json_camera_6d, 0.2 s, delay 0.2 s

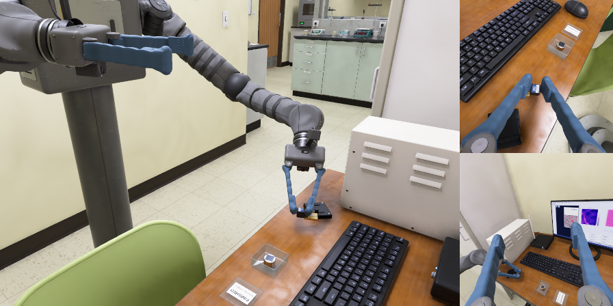R -78 -148 471, 99 10 -6, -10 44 -89, 124. L 171 133 776, -15 90 -41, -98 -8 18, 17. Camera 1232, 0 -91 -40
{"right": {"position": [-0.078, -0.148, 0.471], "rotation": [0.065, -0.894, -0.444, -0.098, 0.437, -0.894], "gripper": 0.124}, "left": {"position": [0.171, 0.133, 0.776], "rotation": [-0.132, -0.429, -0.893, -0.980, -0.080, 0.183], "gripper": 0.017}}

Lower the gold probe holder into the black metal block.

{"right": {"position": [-0.078, -0.148, 0.471], "rotation": [0.066, -0.894, -0.444, -0.100, 0.437, -0.894], "gripper": 0.124}, "left": {"position": [0.209, 0.091, 0.844], "rotation": [0.040, -0.427, -0.903, -0.998, 0.018, -0.053], "gripper": 0.012}}
